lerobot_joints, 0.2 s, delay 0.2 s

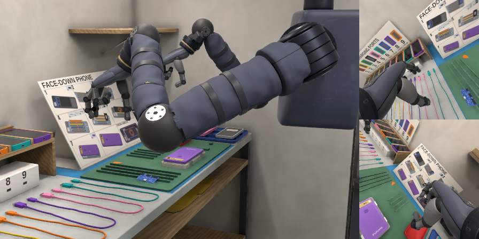R joints 37 40 -9 120 53 -100 17, 517 -261 1084, 5 6 -100, 96 29 7, 28, tips 16 14 110, 17 72 108, 6 43 74, -10 40 66, -21 39 60. L joints 59 30 -47 113 38 -103 52, 551 121 1060, 0 0 -100, -100 4 0, 80, tips 15 -1 125, 24 -95 126, 6 -98 125, -10 -40 65, -22 -39 59. Torso joints 731. Base. Camera 54 1215 1291, 27 -94 -20, -96 -27 0
{"right_j1.pos": 37.3, "right_j2.pos": 40.2, "right_j3.pos": -8.5, "right_j4.pos": 120.0, "right_j5.pos": 52.6, "right_j6.pos": -100.0, "right_j7.pos": 16.9, "right_grip.pos": 30, "right_thumb_x.pos": 15.8, "right_thumb_y.pos": 14.3, "right_thumb_z.pos": 110.5, "right_index_x.pos": 16.5, "right_index_y.pos": 71.9, "right_index_z.pos": 108.1, "right_middle_x.pos": 6.0, "right_middle_y.pos": 43.4, "right_middle_z.pos": 74.3, "right_ring_x.pos": -9.9, "right_ring_y.pos": 39.7, "right_ring_z.pos": 65.8, "right_little_x.pos": -21.0, "right_little_y.pos": 38.8, "right_little_z.pos": 59.6, "left_j1.pos": 58.8, "left_j2.pos": 29.9, "left_j3.pos": -46.7, "left_j4.pos": 113.1, "left_j5.pos": 38.0, "left_j6.pos": -102.8, "left_j7.pos": 51.6, "left_grip.pos": 84, "left_thumb_x.pos": 15.2, "left_thumb_y.pos": -0.9, "left_thumb_z.pos": 125.4, "left_index_x.pos": 23.8, "left_index_y.pos": -95.0, "left_index_z.pos": 126.1, "left_middle_x.pos": 6.1, "left_middle_y.pos": -97.6, "left_middle_z.pos": 125.3, "left_ring_x.pos": -9.6, "left_ring_y.pos": -40.3, "left_ring_z.pos": 65.0, "left_little_x.pos": -21.5, "left_little_y.pos": -39.0, "left_little_z.pos": 58.7, "t1.pos": 731.2, "forward.pos": 0.0, "left.pos": 0.0, "turn_left.pos": 0.0}

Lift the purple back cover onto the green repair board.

{"right_j1.pos": 24.4, "right_j2.pos": 42.0, "right_j3.pos": -0.6, "right_j4.pos": 120.6, "right_j5.pos": 62.7, "right_j6.pos": -89.2, "right_j7.pos": 0.5, "right_grip.pos": 18, "right_thumb_x.pos": 16.6, "right_thumb_y.pos": 24.4, "right_thumb_z.pos": 105.1, "right_index_x.pos": 17.5, "right_index_y.pos": 64.4, "right_index_z.pos": 105.6, "right_middle_x.pos": 6.0, "right_middle_y.pos": 43.4, "right_middle_z.pos": 73.2, "right_ring_x.pos": -10.0, "right_ring_y.pos": 40.2, "right_ring_z.pos": 64.8, "right_little_x.pos": -20.8, "right_little_y.pos": 39.3, "right_little_z.pos": 58.5, "left_j1.pos": 57.1, "left_j2.pos": 22.2, "left_j3.pos": -52.8, "left_j4.pos": 113.3, "left_j5.pos": 31.6, "left_j6.pos": -104.1, "left_j7.pos": 56.8, "left_grip.pos": 92, "left_thumb_x.pos": 15.3, "left_thumb_y.pos": 5.1, "left_thumb_z.pos": 124.5, "left_index_x.pos": 23.5, "left_index_y.pos": -98.4, "left_index_z.pos": 125.9, "left_middle_x.pos": 7.0, "left_middle_y.pos": -98.3, "left_middle_z.pos": 125.3, "left_ring_x.pos": -9.6, "left_ring_y.pos": -40.5, "left_ring_z.pos": 66.3, "left_little_x.pos": -21.2, "left_little_y.pos": -39.0, "left_little_z.pos": 58.9, "t1.pos": 731.1, "forward.pos": 0.0, "left.pos": 0.0, "turn_left.pos": 0.0}
